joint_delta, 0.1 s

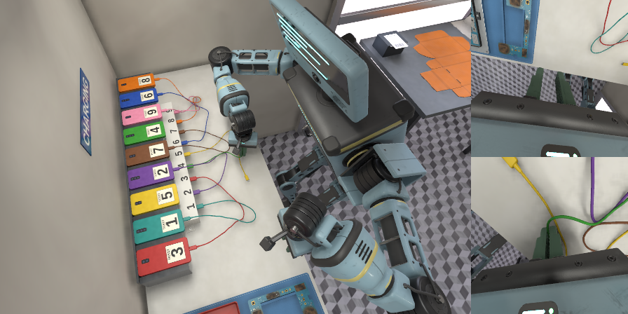R joints 108 35 -93 129 79 -87 27, 353 -107 867, 0 1 -100, 93 -37 -1, 3. L joints 137 72 -81 124 111 -110 54, 370 343 1092, 1 2 -100, -2 -100 -2, 23. Torso joints 407. Base. Camera 566 494 1857, -15 -51 -85, -96 29 0

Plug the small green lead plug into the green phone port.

R500500500500500500500502 B500500500
